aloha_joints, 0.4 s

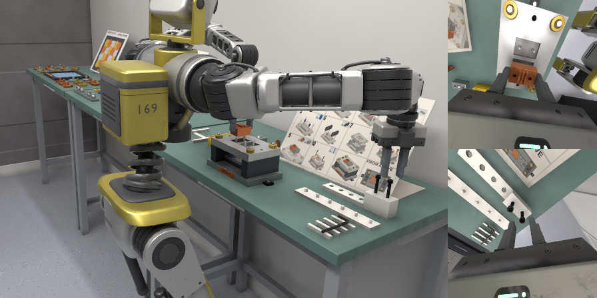R joints 108 61 -113 95 -82 83 -31, 458 -336 115, 0 0 -100, 90 -44 0, 28. L joints 110 33 -103 130 -78 79 7, 299 86 139, 0 1 -100, -100 -7 0, 51. Torso joints 422. Base. Camera -421 -959 488, 51 80 -32, 85 -52 4
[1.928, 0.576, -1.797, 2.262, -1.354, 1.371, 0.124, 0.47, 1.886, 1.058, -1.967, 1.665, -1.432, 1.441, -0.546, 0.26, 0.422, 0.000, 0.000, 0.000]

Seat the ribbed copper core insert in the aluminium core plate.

[1.907, 0.570, -1.815, 2.263, -1.388, 1.357, 0.133, 0.36, 1.886, 1.059, -1.967, 1.666, -1.432, 1.441, -0.546, 0.26, 0.422, 0.000, 0.000, 0.000]
